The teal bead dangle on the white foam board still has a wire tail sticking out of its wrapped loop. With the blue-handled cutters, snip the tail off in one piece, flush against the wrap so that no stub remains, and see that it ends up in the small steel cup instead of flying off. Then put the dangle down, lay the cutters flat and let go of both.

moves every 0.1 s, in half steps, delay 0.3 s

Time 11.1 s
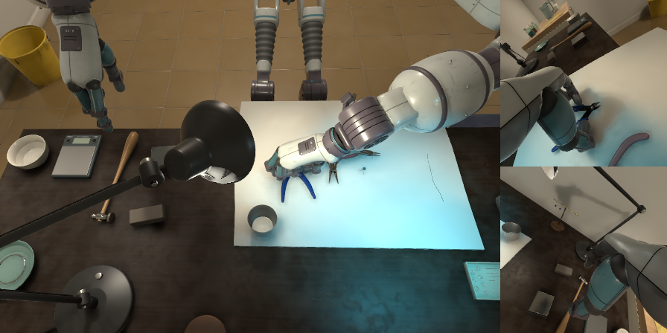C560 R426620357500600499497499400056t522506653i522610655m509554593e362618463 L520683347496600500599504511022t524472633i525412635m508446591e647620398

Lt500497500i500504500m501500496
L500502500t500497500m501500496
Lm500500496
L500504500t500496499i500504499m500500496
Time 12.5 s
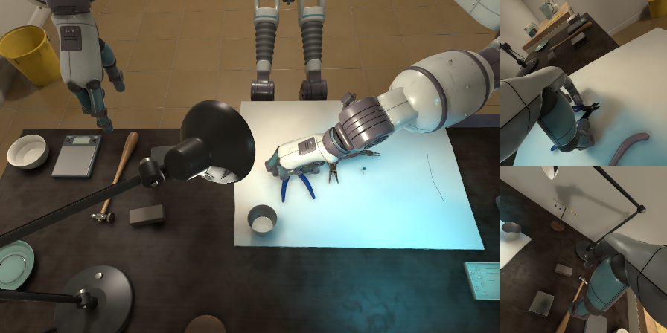C560 R426620357500600499497499400056t522506653i522610655m509554593e362618463 L520683347496600500599504511020t524470633i526414635m509444579e647620398

hold
Re499492502
Re493478510
Re492470514
Re491472516
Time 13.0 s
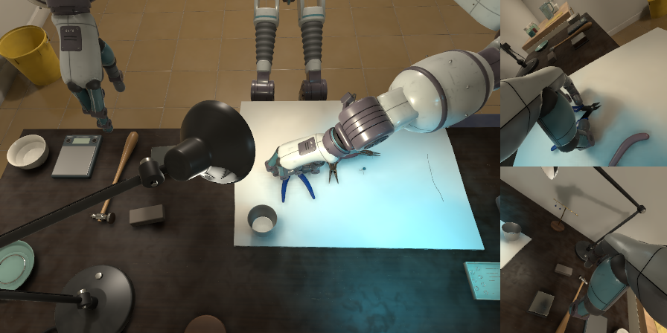C560 R426620357500600499497499400056t522506653i522610655m509554593e362618463 L520683347496600500599504511020t524470633i526414635m509444579e647620398

Re494468513
Re494472513
Re494474513
Re494476513
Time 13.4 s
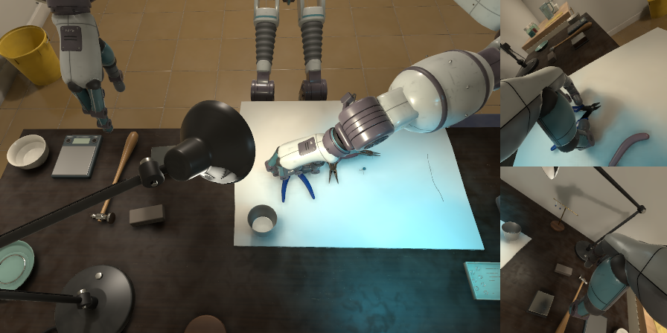C560 R426620357500600499497499400056t522506653i522610655m509554593e361612466 L520683347496600500599504511020t524469633i526414635m509444579e647621398

Re495480511
Re495480511
Re499476508
hold
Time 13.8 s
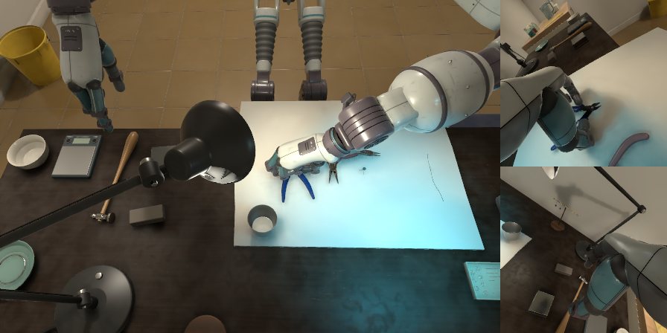C560 R426620357500600499497499400056t522506653i522610655m509554593e360607468 L519683347496600500599504511020t524469633i526414635m509444579e647621398

Re496482509
Re495480511
R498496499
Re497480507 L500502500
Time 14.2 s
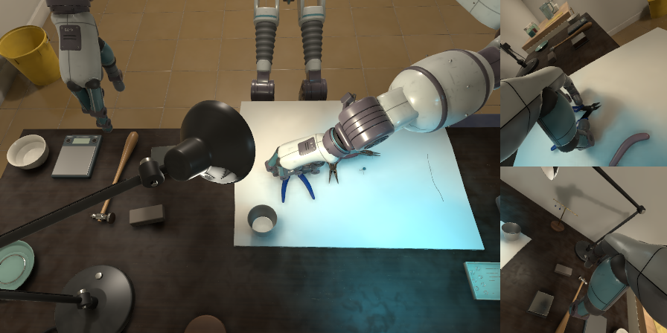C560 R426619356500600499497499400056t522506653i522610655m509554593e359602469 L519683347496600500599504511020t524469633i526414635m509444579e647620399

hold
Re498480506
hold
Re499482506 Le500496500
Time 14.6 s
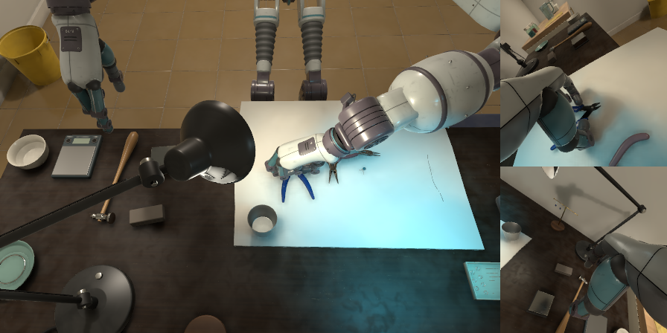C560 R425620357500600499497499400056t522506653i522610655m509554593e359598471 L519683347496600500599504511019t524469633i526414635m509444579e647621398

R500502500
Re499482506 Le500500500
hold
Re501482507
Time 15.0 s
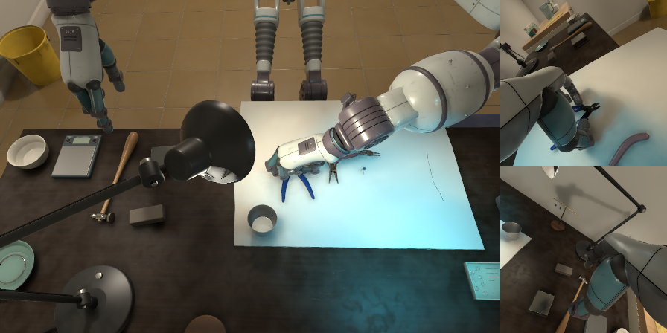C560 R426620357500600499497499400056t522506653i522610655m509554593e359595472 L519683347496600500599504511019t524469633i526414635m509444579e647620398

hold
Re502482505
R500502500
hold
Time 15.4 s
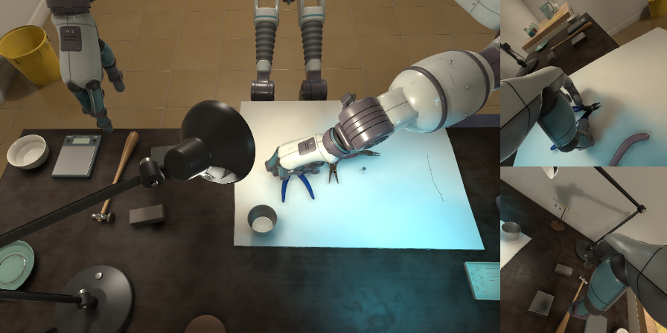C560 R426620357500600499497499400056t522506653i522610655m509554593e359591473 L519683347496600500599504511019t524469633i526414635m509444579e647620398

Lt501496500i500505499
hold
hold
hold
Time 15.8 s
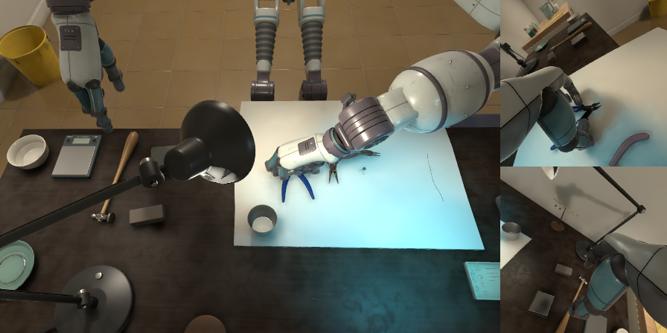C560 R426620357500600499497499400056t522506653i522610655m509554593e359589474 L519683347496600500599504511019t524469633i526415635m509444579e647620398

hold
R513504499504504495500 L500494500
R529508497510508487500 L500484500
R544512495513510480500 L501474498
R554516497515512476500 L502466501
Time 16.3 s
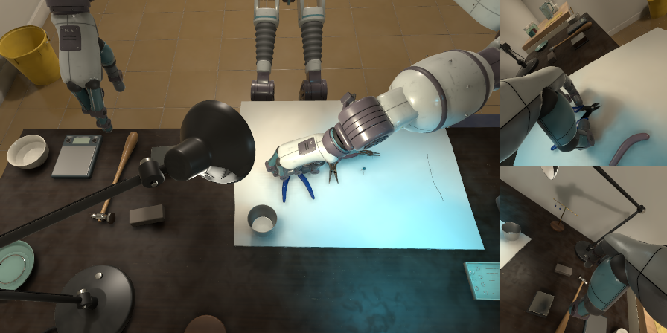C560 R426620357500600499497499400056t522506653i522610655m509554593e359589474 L519683347496600500599504511019t524469633i525415635m509444579e647620398

R558516497517512475500 L504462502498488499500
R558518497518514473500t500499500i500501500 L510462502499472497500
R558518497518514473500 L514462504501460498500e523458512
R558518497518514473500 L517464505501454498500
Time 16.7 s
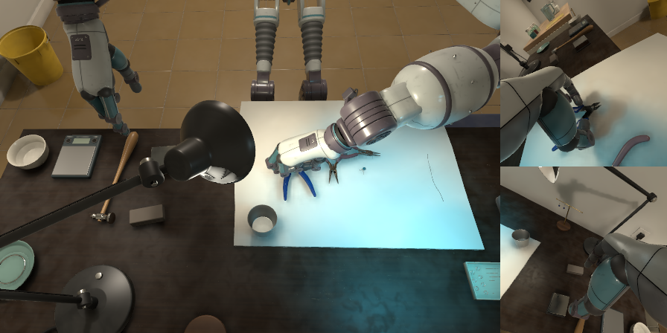C560 R433622356512599506492507401056t522506653i522610655m509554593e360588468 L520679347496600500599504511019t525469634i525415635m509444579e648619398

R558518497517514475500 L517464507501450498500
R558520497517514475500t500499500 L517466507501450498500
R558518497516512472500 L517464505499450497500
R558518497516512472500 L515464504501452498500e507476503
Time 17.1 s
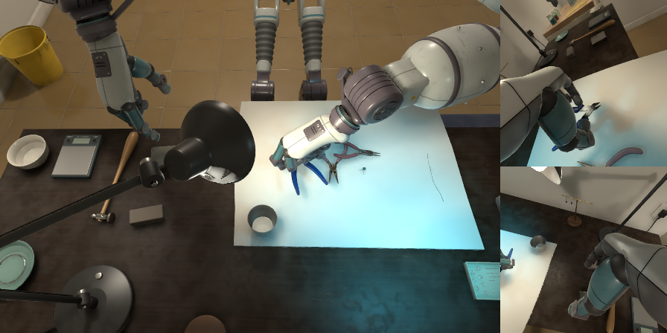C560 R449626356535592519484526405057t522505653i522611655m509554593e363587461 L522670348498600499593502538019t525469634i525415635m509444579e653611401

R557520498518514473500 L514470502511458505500e508484506
R557522498518514473500i500501500 L516476498522464516500e514498513
R558520497518514473500 L518482494528468521500
R560522497518514473500 L517486496531470524500
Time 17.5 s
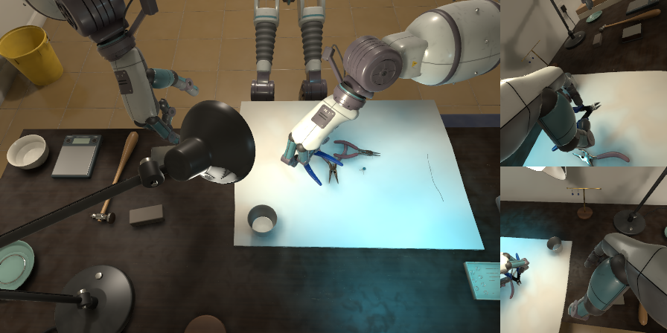C560 R461629356552582525482539410058t522505653i522611655m509554593e365588455 L526663349499600500575501566019t525469634i525415635m509444579e655606403

R559520499515514474500 L515486496530470526500
R558522501515514474500t500499500 L516488498530470526500
R559520499518514473500 L516486498530470526500
R559522499518514473500 L517488496530470526500
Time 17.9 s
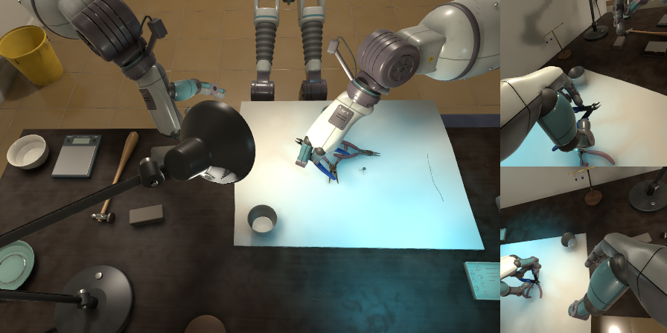C560 R477633355571563530483557420058t522505653i522612655m509554593e367591449 L529657350482597517553495585019t525469634i525415635m509444579e660607406

R559522499518514473500e509518480 L517488496530472526500e524508525
R561522500518514473500i500501500e508518482 L516488498530472526500
R558520501516514472500e511522481 L515488500530470526500
R556520502515514474500 L517490501530470526500
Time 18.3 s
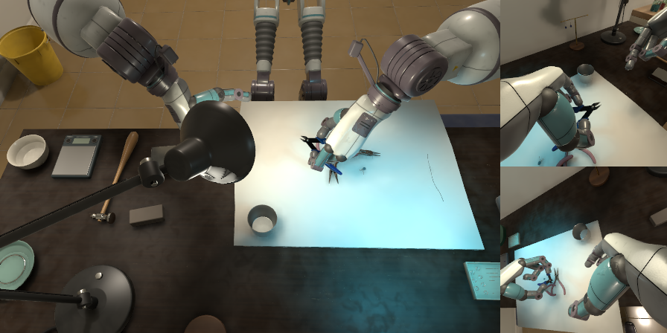C560 R490637355585544529488570430059t522504653i522612655m509554593e369595444 L531654350458585531534483592019t525469634i525415635m509444579e665611412

R552516501512510483500 L514490502530470526500
R548512499506506492500 L514490502532470527500
R542508498 L516490503532470527500
R539506499 L516490503530472526500
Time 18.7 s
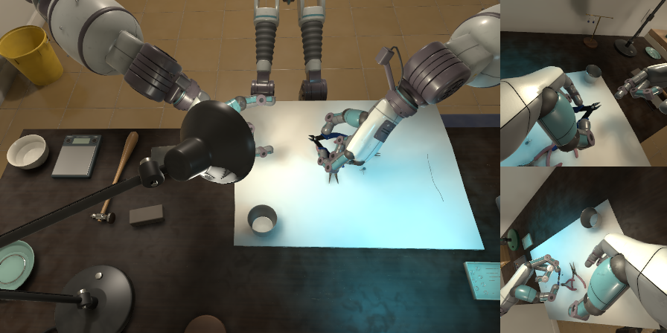C560 R502640355594525525495579439059t522504653i522613655m509554593e372600440 L534651350438569537520469593019t525469634i525415635m509444579e671613418

R539504499e519492471 L514490504530472526500
R539504499e518490473 L511490505530470526500
R538504499e517494475 L513490506530470526500
R539502499e517494475 L513488506530470526500
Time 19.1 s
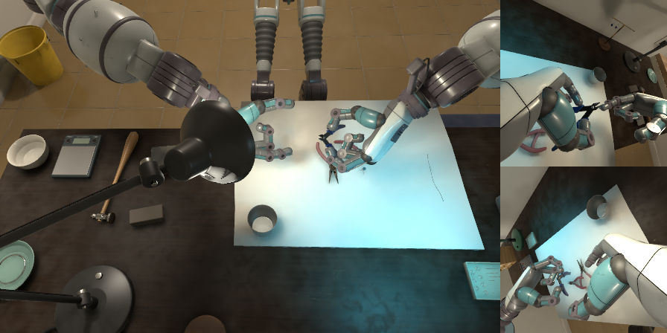C560 R512642355596518523498582443059t522504653i522613655m509554593e375601434 L536648350418546534508450586019t525469634i525415635m509444579e676617425

R539506499e517494475 L513492506530470526500
R538504499e520494474 L511490505528472525500
R529504499e515496480 L509492504524478521500
R520502500e513496486 L505494504518484514500
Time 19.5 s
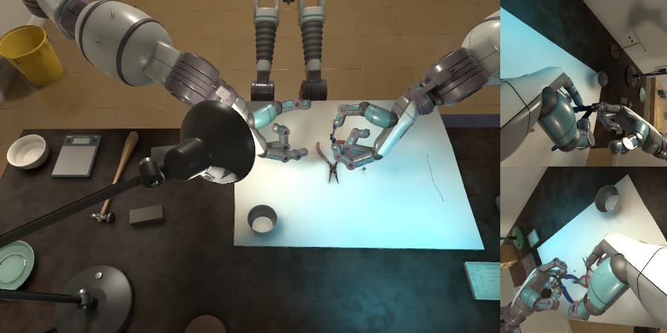C560 R522643355596518523498582443059t522504653i522613655m509554593e380600428 L539644350404519520501430572019t525469634i525415635m509444579e681618432

hold
hold
L498502499500500500500
hold
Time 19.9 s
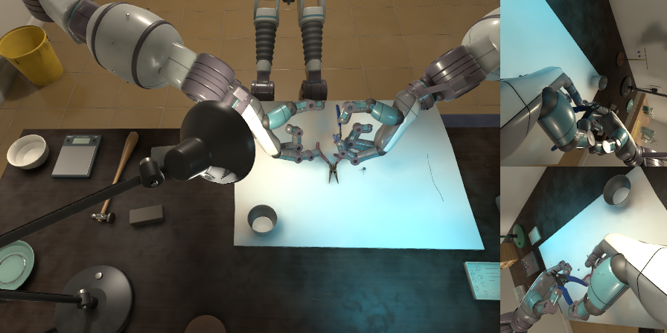C560 R529644354596518523498582443059t522504653i522613655m509554593e383599423 L541642350400501504502419558019t525469634i525415635m509444579e684619437

R500500500 L500500500
R502500501
R511502505500502500500
R522504509501506503500
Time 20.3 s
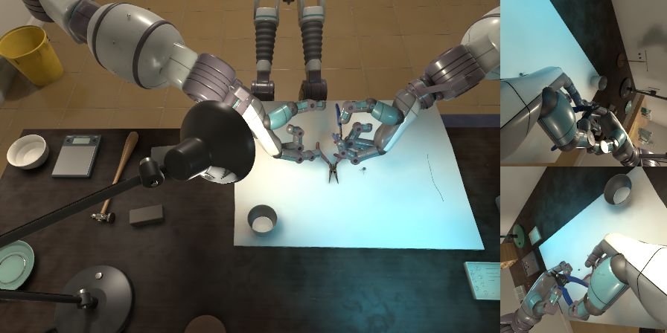C560 R529644354596518523498582443059t522504653i522613655m509554593e383598423 L541642350400500503502418557019t525469634i525415635m509444579e684618437

R531506513500510504500
R535506515500510504500t500501500
R531504513501506503500t499500500e522474479
R525504507t500506500i500495500m500500499
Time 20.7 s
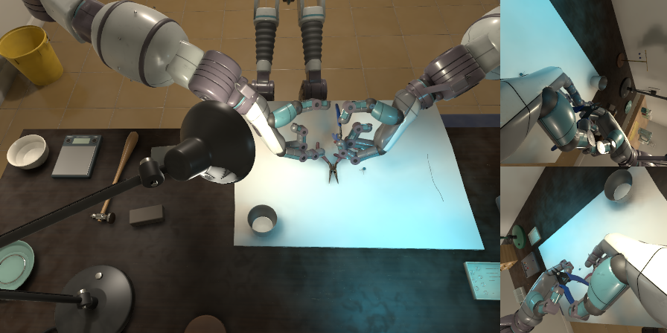C560 R531644355596518521496582443059t522504653i522613655m509554593e384597422 L540642350400500503502418558019t525469634i525415635m509444579e684618437

R518504503t499500500i500500499m500500501
R510502502t500502500i500497500 L500498500
R506502502t500508500i500492500m500500499
Rt500500499i500498500m499500500
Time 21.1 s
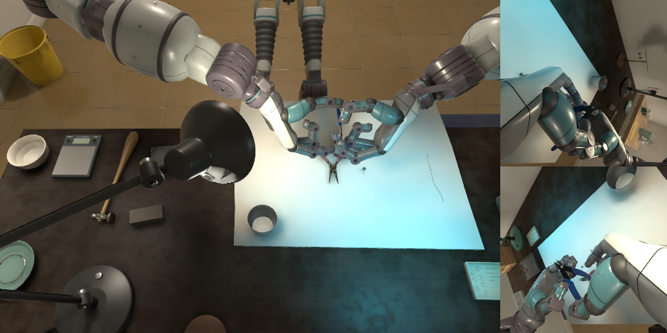C560 R539646358597520516492582444056t522506654i522610655m509554592e388592418 L541642350400500503502418558019t525469634i525415635m509444579e684619437

Rt500503500i500496500m500500499
Rt500496500i500504500m500500501
Rt500502500i500498500 Lt499497499i501504498
Rt500505500i500495500
